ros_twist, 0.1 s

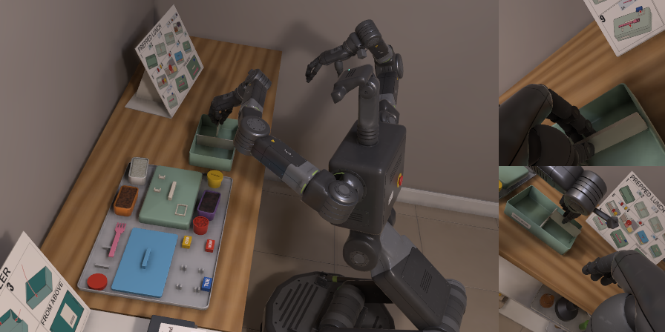R 311 -274 282, 0 -1 -100, 94 34 0, 96, tips 15 -12 123, 21 106 124, 4 106 125, -13 107 122, -28 104 102. L 616 -98 88, 6 3 -100, -91 -41 -6, 0, tips 14 -40 125, 24 -53 126, 6 -55 125, -11 -43 56, -22 -42 51. Base. Camera -129 1528 1321, 27 -73 -62, -89 -44 12

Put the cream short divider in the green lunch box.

right_twist: {linear: {x: 0.001, y: 0.004, z: 0.001}, angular: {x: 0.00, y: 0.00, z: 0.00}}
right_gripper: {position: 0.096}
right_thumb: {thumb_x: 0.000, thumb_y: 0.000, thumb_z: 0.000}
right_index: {index_x: 0.000, index_y: 0.000, index_z: 0.000}
right_middle: {middle_x: 0.000, middle_y: 0.000, middle_z: 0.000}
right_ring: {ring_x: 0.000, ring_y: 0.000, ring_z: 0.000}
right_little: {little_x: 0.000, little_y: 0.000, little_z: 0.000}
left_twist: {linear: {x: 0.000, y: 0.008, z: -0.024}, angular: {x: -0.03, y: -0.04, z: 0.01}}
left_gripper: {position: 0.000}
left_thumb: {thumb_x: 0.000, thumb_y: 0.000, thumb_z: 0.000}
left_index: {index_x: 0.000, index_y: 0.000, index_z: 0.000}
left_middle: {middle_x: 0.000, middle_y: 0.000, middle_z: 0.000}
left_ring: {ring_x: 0.000, ring_y: 0.000, ring_z: 0.000}
left_little: {little_x: 0.000, little_y: 0.000, little_z: 0.000}
cmd_vel: {linear: {x: 0.000, y: 0.000}, angular: {z: 0.00}}
